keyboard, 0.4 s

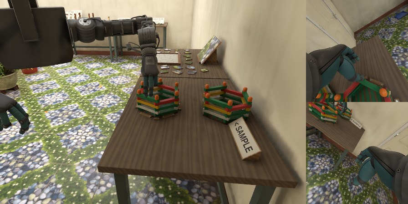R -418 327 450, 0 100 0, 100 0 -10, 61, tips 15 9 125, 23 84 125, 7 84 125, -10 40 66. L -25 334 714, 0 100 0, -13 0 99, 52, tips 15 -13 125, 25 -81 126, 6 -80 126, -10 -39 64. Base. Camera 1280, 0 48 88, 100 1 0

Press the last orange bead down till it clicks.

L> a49 r2 s23 e2 z7 index -2 -1 0
